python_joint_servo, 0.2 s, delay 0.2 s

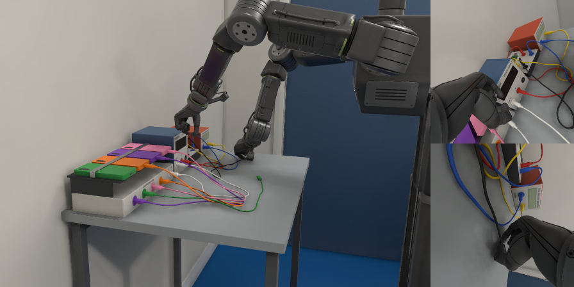R joints 88 26 -146 97 43 -80 106, 478 -306 822, -18 -59 -79, 94 -34 4, 0, tips 15 31 90, 16 47 92, 6 36 62, -8 34 55, -18 33 50. L joints 106 3 -138 76 83 -21 59, 611 -34 960, 0 0 -100, -86 51 0, 7, tips 15 -26 90, 15 -53 92, 5 -37 62, -8 -34 55, -18 -33 50. Torso joints 783. Base. Camera 178 1184 1255, 27 -93 -24, -96 -28 1
right.servo_j([1.544, 0.451, -2.548, 1.690, 0.757, -1.390, 1.855])
right.gripper.move(0.000)
right.move_thumb(0.015, 0.031, 0.090)
right.move_index(0.016, 0.047, 0.092)
right.move_middle(0.006, 0.036, 0.062)
right.move_ring(-0.008, 0.034, 0.055)
right.move_little(-0.018, 0.033, 0.050)
left.servo_j([1.852, 0.045, -2.417, 1.330, 1.442, -0.375, 1.022])
left.gripper.move(0.007)
left.move_thumb(0.015, -0.026, 0.090)
left.move_index(0.015, -0.053, 0.092)
left.move_middle(0.005, -0.037, 0.062)
left.move_ring(-0.008, -0.034, 0.055)
left.move_little(-0.018, -0.033, 0.050)
torso.move(0.783)
base.move(0.000, 0.000, 0.000)

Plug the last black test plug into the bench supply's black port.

right.servo_j([1.538, 0.450, -2.550, 1.689, 0.756, -1.388, 1.856])
right.move_thumb(0.015, 0.035, 0.088)
right.move_index(0.017, 0.043, 0.089)
right.move_middle(0.006, 0.036, 0.059)
right.move_ring(-0.008, 0.034, 0.052)
right.move_little(-0.018, 0.033, 0.048)
left.servo_j([1.851, 0.044, -2.416, 1.329, 1.445, -0.376, 1.019])
left.gripper.move(0.006)
left.move_index(0.015, -0.054, 0.091)
